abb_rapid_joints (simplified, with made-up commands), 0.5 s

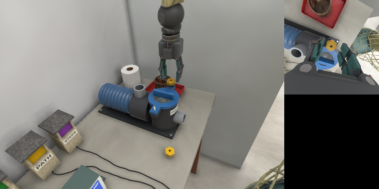R joints 136 16 -29 124 42 -13 57, 498 -510 218, 0 0 -100, -76 65 0, 51. Torso joints 819. Base. Camera 737 41 596, -15 -77 -62, -96 27 -11
MoveAbsJ [135.9,16.4,-28.7,124.5,42.3,-13.2,57.4], v10, fine, tool0;
g_MoveTo 51.0;
Set_torso [818.9];
Set_base [0.0,0.0,0.0];

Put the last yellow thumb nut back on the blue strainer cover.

MoveAbsJ [139.3,19.1,-27.6,125.3,27.5,-11.2,39.6], v30, fine, tool0;
